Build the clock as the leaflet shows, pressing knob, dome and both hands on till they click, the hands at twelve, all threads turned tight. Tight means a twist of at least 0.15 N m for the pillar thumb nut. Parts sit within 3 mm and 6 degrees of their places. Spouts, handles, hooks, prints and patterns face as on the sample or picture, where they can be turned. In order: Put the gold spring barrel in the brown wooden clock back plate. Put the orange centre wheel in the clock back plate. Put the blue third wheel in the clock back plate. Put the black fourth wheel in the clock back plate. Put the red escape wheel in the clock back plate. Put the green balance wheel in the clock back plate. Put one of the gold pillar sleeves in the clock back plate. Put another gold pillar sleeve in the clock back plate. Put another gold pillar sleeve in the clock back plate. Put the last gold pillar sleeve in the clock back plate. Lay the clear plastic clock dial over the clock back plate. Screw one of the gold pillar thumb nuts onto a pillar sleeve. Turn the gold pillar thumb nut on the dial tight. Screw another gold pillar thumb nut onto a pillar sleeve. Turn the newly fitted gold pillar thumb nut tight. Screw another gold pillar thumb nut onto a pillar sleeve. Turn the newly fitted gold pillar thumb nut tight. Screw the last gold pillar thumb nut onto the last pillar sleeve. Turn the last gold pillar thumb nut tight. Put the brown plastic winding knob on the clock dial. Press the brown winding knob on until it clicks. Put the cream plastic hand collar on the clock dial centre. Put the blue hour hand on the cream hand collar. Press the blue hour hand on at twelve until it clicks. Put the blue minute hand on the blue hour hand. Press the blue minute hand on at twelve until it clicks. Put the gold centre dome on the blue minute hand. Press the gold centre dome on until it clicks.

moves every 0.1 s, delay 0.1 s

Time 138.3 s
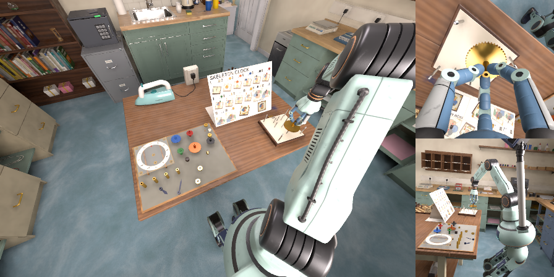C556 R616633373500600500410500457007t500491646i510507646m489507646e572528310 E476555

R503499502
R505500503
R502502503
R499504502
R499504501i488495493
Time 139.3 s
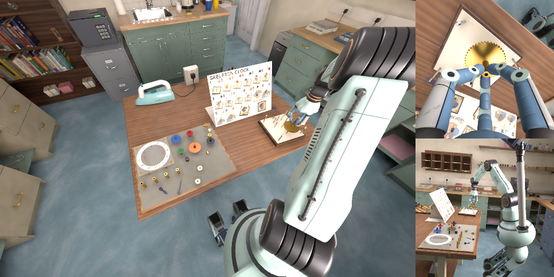C556 R617635374500600500410500457007t500491646i510508646m489508647e573530312 E476555

hold
R500508500i489495494m512495494
R500517500
R499522500
R499524500
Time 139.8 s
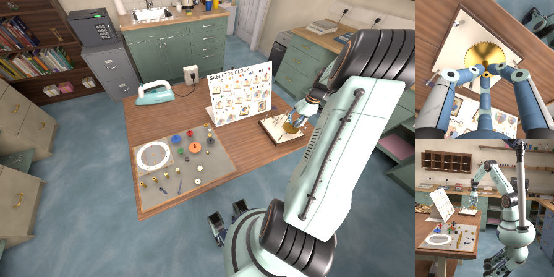C556 R617639374500600500410500457007t500491646i510508646m489508647e574531313 E476555

R499519500
R499513500
R499510499
R499508499
R499505500
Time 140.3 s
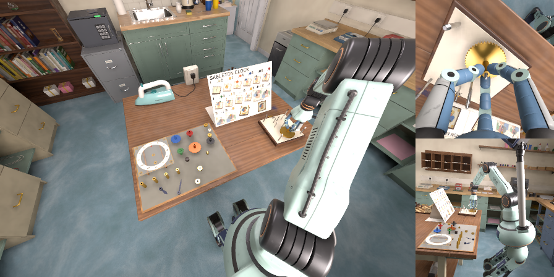C556 R617648374500600500410500457007t500491646i510507646m489508647e576535316 E476555

hold
Ri489497494
hold
R499501499t500507497i492497496m509497496
R499500499499498500500t500502499i497499499m503499499
R499500499499497500500t500499500i501500500m499500500
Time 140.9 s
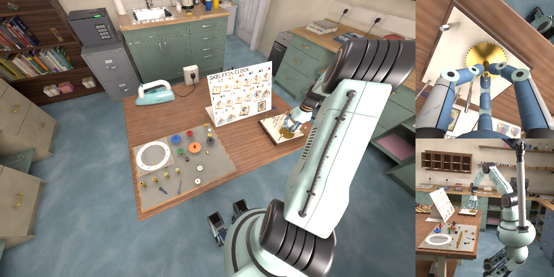C556 R617649374500600500410500457008t500490646i511507646m489508647e576536317 E476555

Rt500497500i503502500m497502500
Rt500495500i504503500m496503500
Rt500492500i505503500m494503500
Ri503501500m497501500
R500497500t500494500i504501500m496501500
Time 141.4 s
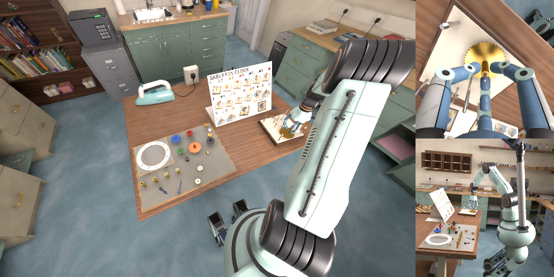C556 R617649374500600500411500455022t500482646i516510646m483510647e576536317 E476555

R500487500t500496500m497501500
R497475500i503501500
R484467497
R469466494
R453475492
